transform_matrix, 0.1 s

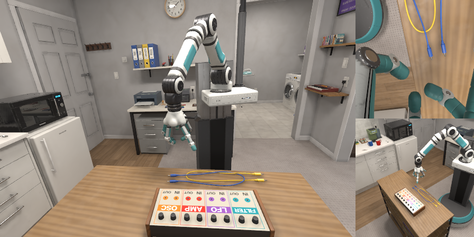R 492 -353 160, -1 0 -100, 20 -98 0, 30, tips 0 -26 133, 113 -36 129, 12 17 133, -13 17 133, -113 -36 129. Base. Camera 1172 -397 505, -94 7 -33, 10 99 -7
matrix: 0.980 0.198 -0.006 0.492 0.198 -0.980 0.001 -0.353 -0.006 -0.002 -1.000 0.160; gripper: 0.030; thumb: 0.000 -0.026 0.133; index: 0.113 -0.036 0.129; middle: 0.012 0.017 0.133; ring: -0.013 0.017 0.133; little: -0.113 -0.036 0.129
base: 0.000 0.000 0.000

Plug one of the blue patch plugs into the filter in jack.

matrix: 0.996 -0.088 0.002 0.502 -0.088 -0.996 -0.001 -0.356 0.002 0.001 -1.000 0.153; gripper: 0.026; thumb: 0.000 -0.022 0.133; index: 0.112 -0.036 0.129; middle: 0.012 0.016 0.132; ring: -0.012 0.016 0.132; little: -0.112 -0.036 0.129
